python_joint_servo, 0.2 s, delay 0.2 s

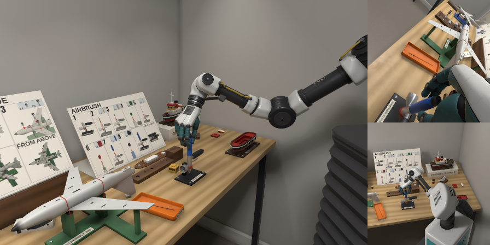R joints 39 22 76 50 -94 -51, 570 -312 154, 0 -1 -100, 60 80 -1, 22, tips 15 28 124, 23 65 126, 6 66 125, -10 40 66, -21 39 60. Torso joints 399. Base. Camera 641 625 538, -5 -95 -31, -100 5 0
arm.servo_j([0.689, 0.389, 1.335, 0.868, -1.648, -0.889])
arm.gripper.move(0.022)
arm.move_thumb(0.015, 0.028, 0.124)
arm.move_index(0.023, 0.065, 0.126)
arm.move_middle(0.006, 0.066, 0.125)
arm.move_ring(-0.010, 0.040, 0.066)
arm.move_little(-0.021, 0.039, 0.060)
torso.move(0.399)
base.move(0.000, 0.000, 0.000)

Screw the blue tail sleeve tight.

arm.servo_j([0.968, 0.340, 0.865, 0.876, -1.875, -1.518])
arm.move_index(0.024, 0.065, 0.125)
arm.move_little(-0.021, 0.039, 0.059)
